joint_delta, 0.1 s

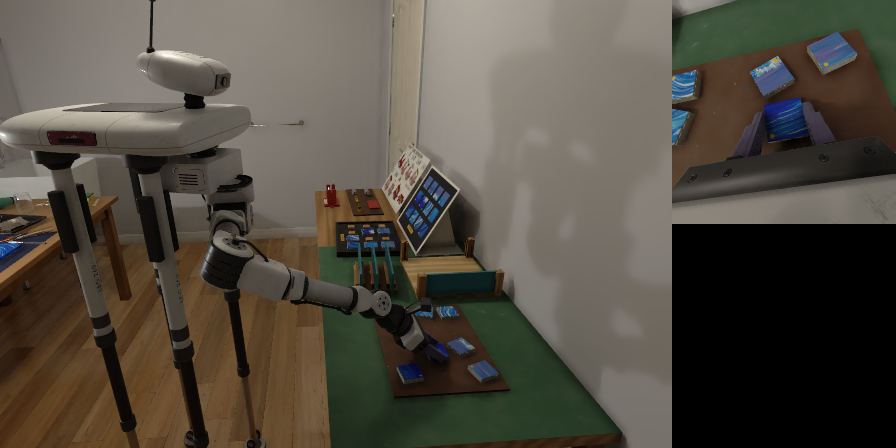R joints 70 98 -116 108 -125 20 44, 827 -112 23, 69 25 -68, 34 -94 0, 49. Torso joints 673. Base. Camera 781 -1004 725, -21 90 -38, 97 22 -2

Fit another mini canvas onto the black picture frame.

R502518507509517501499490 B500500500
